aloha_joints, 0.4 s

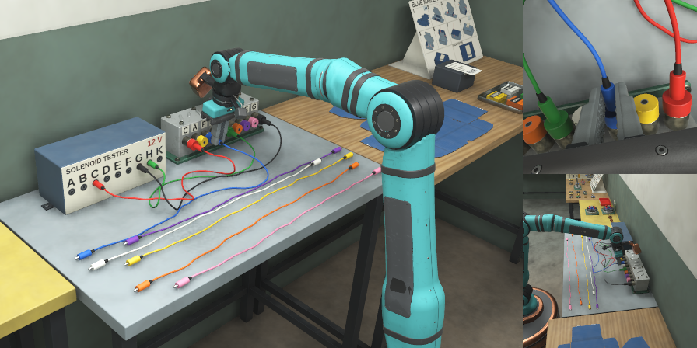R joints 19 8 94 1 69 -5, 736 -232 66, 15 -4 -99, 25 97 0, 13. Camera -126 1131 865, 41 -77 -49, -86 -50 6
[0.335, 0.148, 1.638, 0.013, 1.197, -0.090, 0.11]

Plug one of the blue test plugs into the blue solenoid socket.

[0.333, 0.157, 1.629, 0.013, 1.182, -0.087, 0.00]
